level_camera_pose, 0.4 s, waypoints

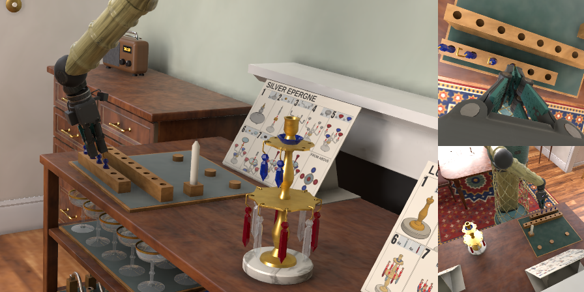R -298 556 1935, 29 94 18, 52 0 -86, 2. Base. Camera 657, 2 26 96, 100 -7 0
R425639734529594518552500414002 B500500500

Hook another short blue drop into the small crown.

R427624732529594517549500413000
